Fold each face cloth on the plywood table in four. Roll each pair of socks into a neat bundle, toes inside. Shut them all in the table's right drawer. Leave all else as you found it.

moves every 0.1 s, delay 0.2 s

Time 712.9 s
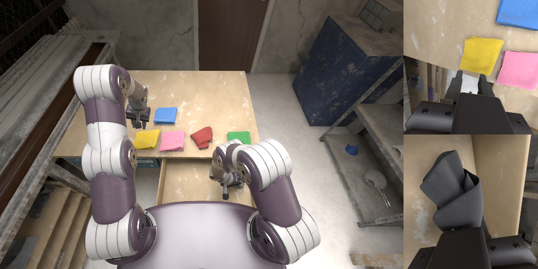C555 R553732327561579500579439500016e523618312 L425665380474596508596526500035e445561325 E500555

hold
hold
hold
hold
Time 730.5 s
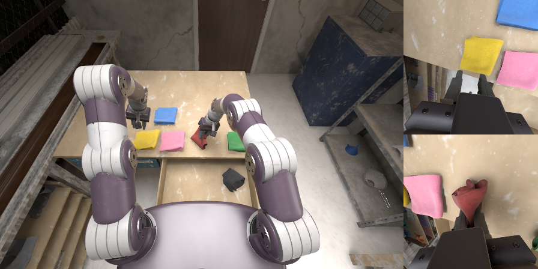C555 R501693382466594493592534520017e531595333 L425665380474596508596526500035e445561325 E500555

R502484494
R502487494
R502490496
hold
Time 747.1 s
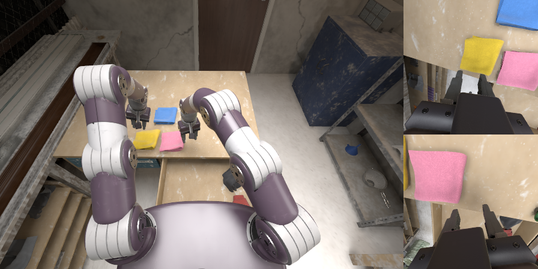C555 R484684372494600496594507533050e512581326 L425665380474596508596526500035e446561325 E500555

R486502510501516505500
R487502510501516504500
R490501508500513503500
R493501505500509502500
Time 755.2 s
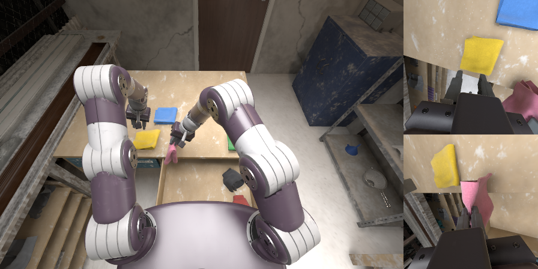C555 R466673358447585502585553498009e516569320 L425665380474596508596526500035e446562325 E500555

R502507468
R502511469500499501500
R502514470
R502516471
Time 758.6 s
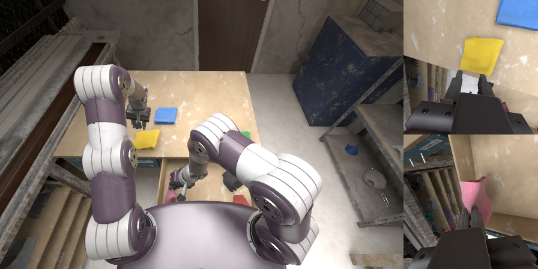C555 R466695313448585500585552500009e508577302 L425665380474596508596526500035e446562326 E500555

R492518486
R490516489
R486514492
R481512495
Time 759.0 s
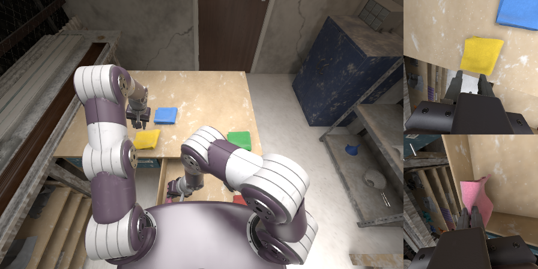C555 R462704306448585500585552500009e502585299 L425665380474596508596526500035e446562326 E500555

R478510497
R481509498
R494510499
R507510499
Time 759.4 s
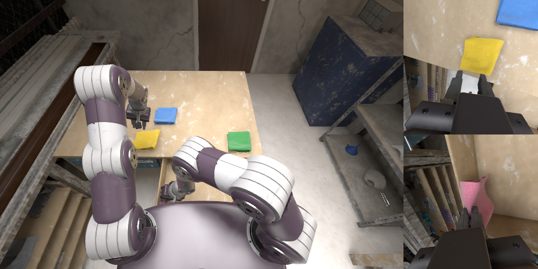C555 R454710305448585500585552500009e497592296 L425665380474596508596526500035e446562326 E500555

R515507500
R517502500
R512500499
hold
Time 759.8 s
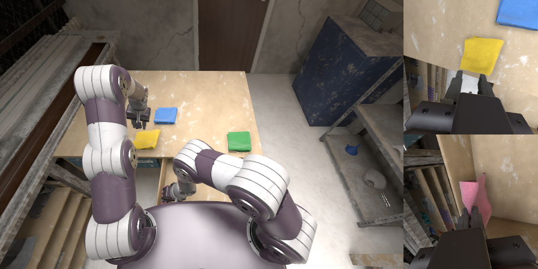C555 R456713305447585500585553500009e496596297 L425665380474596508596526500035e446562325 E500555

hold
hold
R501499499
hold
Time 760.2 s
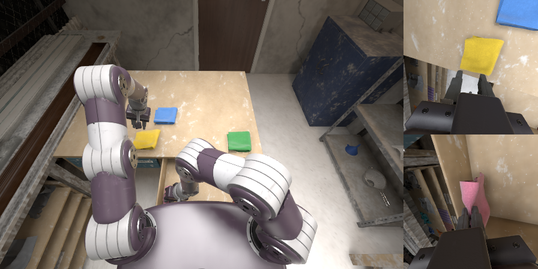C555 R458714305447585500585553500009e498596297 L425665380474596508596526500035e446562326 E500555

hold
R504501499
R508503499
R513505500
R516506500
R516508499
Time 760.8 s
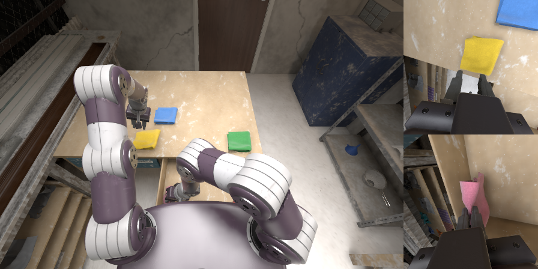C555 R460714304447585500585553500009e498596298 L425665380474596508596526500035e446562326 E500555

R515510499
R514511499500500499500
R514511499
R511510499
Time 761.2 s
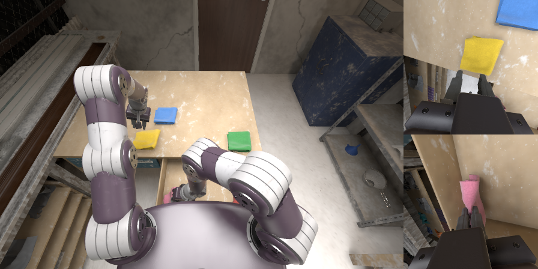C555 R466718305447585500585553500009e501600300 L425665380474596508596526500035e446562325 E500555

R507507500501500500500
R505503499
hold
hold
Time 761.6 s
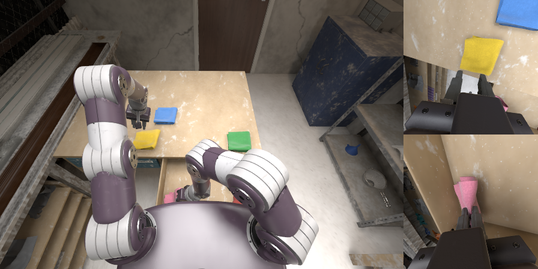C555 R471723305448586500586552500009e503604302 L425665380474596508596526500035e446562325 E500555

hold
R503503500500499499500
R506507500500499498500
R509511499500500497500
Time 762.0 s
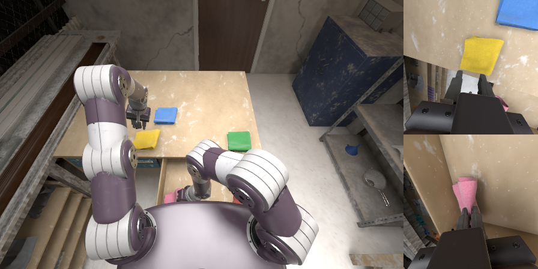C555 R471723304449586500586551500009e503604302 L425665380474596508596526500035e446562326 E500555

R510514499500500497500
R510516499501500495500
R509517499501500494500
R506514499500500495500
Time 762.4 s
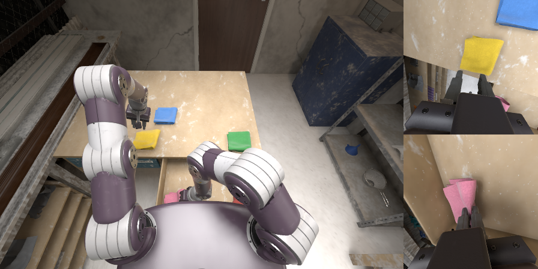C555 R475729305453588500588547500009e504608303 L425665380474596508596526500035e446562325 E500555

R504510500500500496500
R502504500
hold
hold
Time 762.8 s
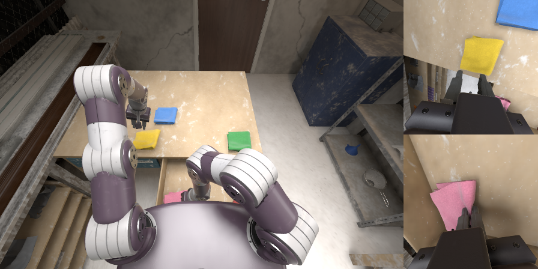C555 R477735305459591500591541500009e503612303 L425665380474596508596526500035e446562325 E500555

R505501499500500496517
R508502499500500494500
R506501499500500496500
hold
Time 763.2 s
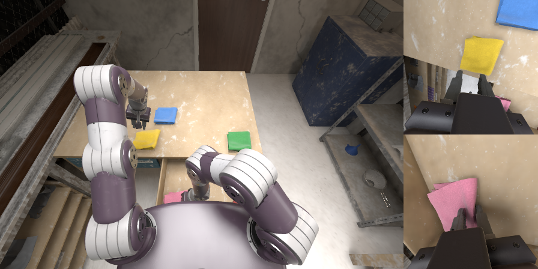C555 R478735305462593500593538500026e502612302 L425665380474596508596526500035e446562325 E500555

hold
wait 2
R505500499500500497517
R508501499500500494500
R506501500
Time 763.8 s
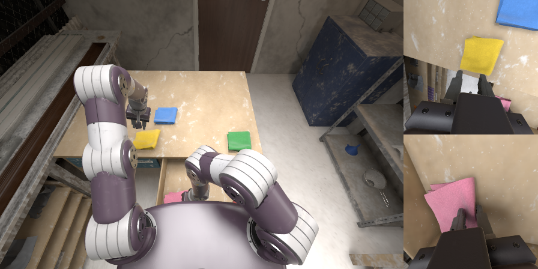C555 R479735304464593500593536500026e502612302 L425665380474596508596526500035e446562325 E500555

hold
R501499499
hold
hold
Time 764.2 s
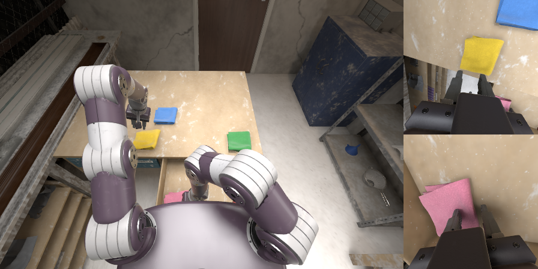C555 R481736305469595500595531500043e502611302 L425665380474596508596526500035e446562325 E500555

hold
R502495499
R505490499
R506484500e502484503 Le499501500
R506479500e502480503 Le499501500
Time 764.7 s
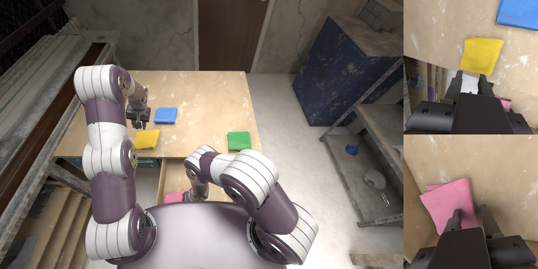C555 R481734304469595500595531500043e502611302 L425665380474596508596526500035e446562325 E500555

R506477499e503478501 Le500500500
R505477499e503478500 Le500501501
R504477499
R503478499
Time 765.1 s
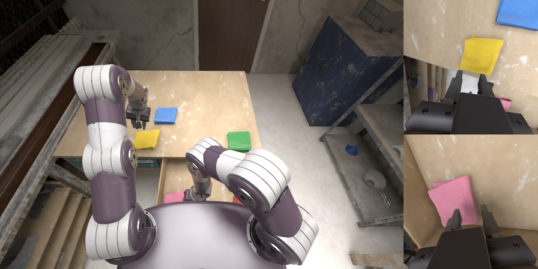C555 R484726304469595500595531500043e503602302 L425665380474596508596526500035e446562325 E500555

R502482499
R501486499
R501492500
hold
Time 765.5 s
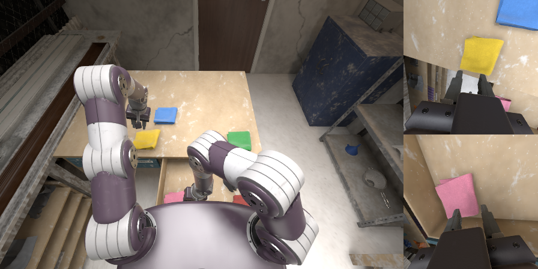C555 R485717304469595500595531500043e505593302 L425665380474596508596526500035e446562325 E500555

hold
hold
R507493502501500500507
R514485507
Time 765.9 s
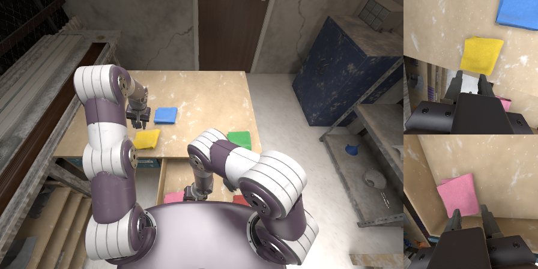C555 R485716305469595500595531500043e505591302 L425665380474596508596526500035e446562325 E500555

R522478513500500499500
R528474517
R531474519
R532476520500500499500
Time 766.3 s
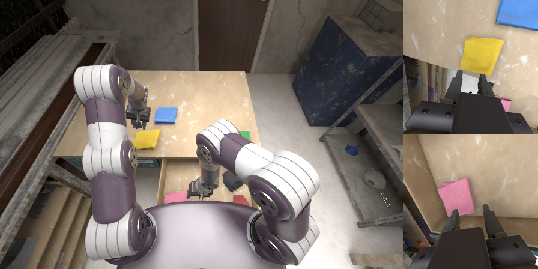C555 R492709309470595500595530500050e511585304 L425665380474596508596526500035e446562326 E500555

R532479522500500498500
R532481524
R533482525500500498500
R533482526500500498500
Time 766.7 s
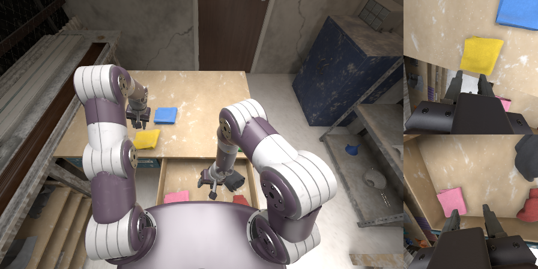C555 R505698319471596500596529500050e523575311 L425665380474596508596526500035e445562325 E500555

R534484527500500498500
R534485528500500497500
R534487529
R533489530500500498500
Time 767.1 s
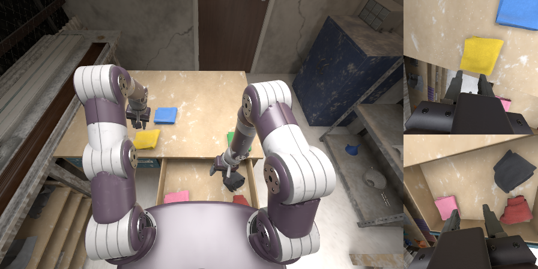C555 R520691330473596500596527500050e536567319 L425665380474596508596526500035e445562325 E500555

R533493531500501498500
R533495531500501497500
R532496531
R531497532501500497500
